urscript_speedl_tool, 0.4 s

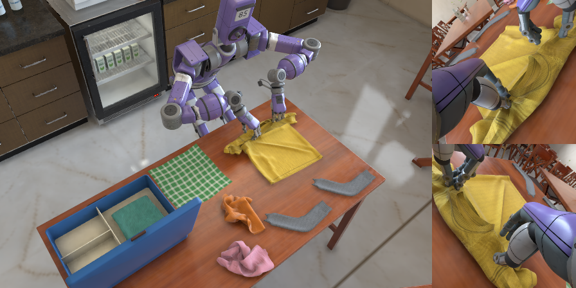R 215 1430 1272, 0 100 0, 89 0 -46, 35, tips 15 22 124, 21 72 125, 4 71 125, -13 72 121. L 344 1435 1376, 0 100 0, -20 0 98, 0, tips 15 -41 125, 21 -53 126, 3 -49 126, -13 -47 121. Base. Camera 1486, 3 77 64, 100 -3 0

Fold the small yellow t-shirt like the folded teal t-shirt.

speedl(in_tool([0.006, -0.022, -0.062, 0.01, 0.01, -0.32]), a=5) # right
rq_move(163) # right
set_thumb([0.000, 0.000, 0.000]) # right
set_index([0.000, 0.000, 0.000]) # right
set_middle([0.000, 0.000, 0.000]) # right
set_ring([0.000, 0.000, 0.000]) # right
speedl(in_tool([0.021, 0.043, -0.022, -0.01, 0.00, 0.42]), a=5) # left
rq_move(255) # left
set_thumb([0.000, 0.000, 0.000]) # left
set_index([0.000, 0.000, 0.000]) # left
set_middle([0.000, 0.000, 0.000]) # left
set_ring([0.000, 0.000, 0.000]) # left
set_base([0.000, 0.000, 0.000])
